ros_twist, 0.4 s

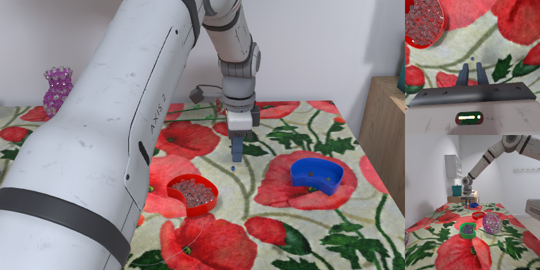R 276 619 50, 1 0 -100, 0 100 0, 17. Camera 182 -152 590, 2 84 -54, 100 -3 -1

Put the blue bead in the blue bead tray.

twist: {linear: {x: -0.008, y: 0.000, z: -0.018}, angular: {x: 0.00, y: 0.00, z: 0.00}}
gripper: {position: 0.017}
